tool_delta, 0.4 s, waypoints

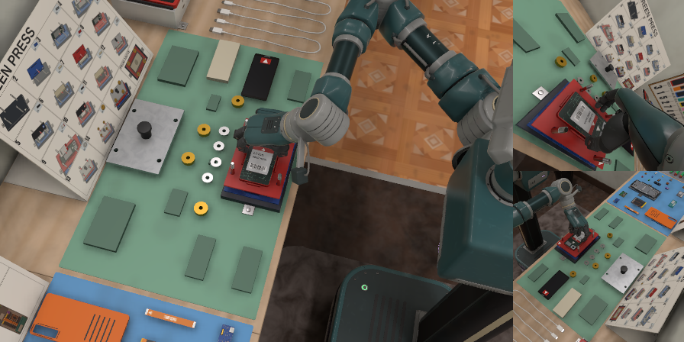R 35 978 607, 4 97 25, -97 -2 22, 59, tips 15 10 124, 23 84 125, 6 83 126, -10 41 65, -21 39 58. Base. Camera 1051, 2 87 49, 100 -2 0

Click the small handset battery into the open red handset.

R509473493502522502499t500500500i500499500m500500500r500500501l500500501 B500500500
